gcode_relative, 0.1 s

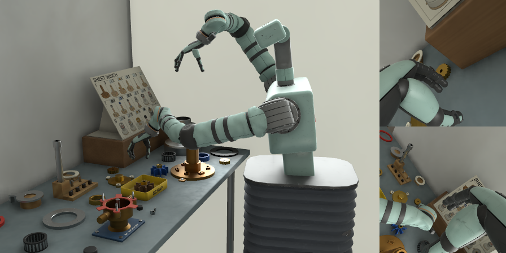R 404 -2 442, 0 0 -100, 100 0 0, 81, tips 13 -10 103, 18 89 104, 3 90 105. L 628 -34 68, 0 0 -100, -98 -18 0, 43, tips 13 -11 104, 18 -67 105, 4 -67 105. Base. Camera 64 1647 667, 20 -95 -26, -98 -20 -1

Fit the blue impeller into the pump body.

T2 G91 G1 X-2.2 Y1.3 Z1.0 A0.0 B0.0 C-4.3 S43.7
